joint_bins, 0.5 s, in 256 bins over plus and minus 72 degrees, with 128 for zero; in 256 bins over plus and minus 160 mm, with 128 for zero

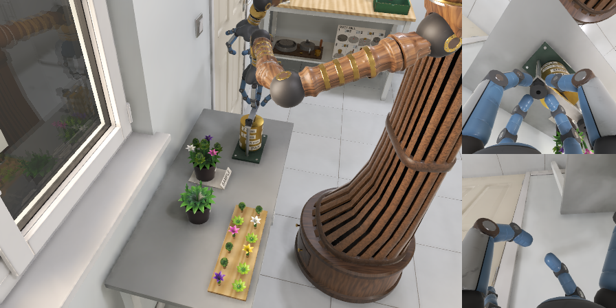R joints 72 76 -98 116 55 -79 17, 677 -399 279, 35 -9 -93, 82 52 26, 36, tips 0 -28 163, 146 0 157, 0 28 162, -146 0 158. L joints 15 70 -95 98 69 -88 70, 581 -98 207, 0 0 -100, -97 23 0, 38, tips 0 29 178, 29 0 179, 0 -29 179, -28 0 179. Torso joints 459. Camera 617 1286 1098, 4 -75 -66, -100 -6 2

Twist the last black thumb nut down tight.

128 128 128 128 128 128 128 46 128 128 128 128 128 128 128 128 128 128 128 128 128 117 138 128 119 118 217 50 128 128 128 128 128 128 128 128 128 128 128 128 128
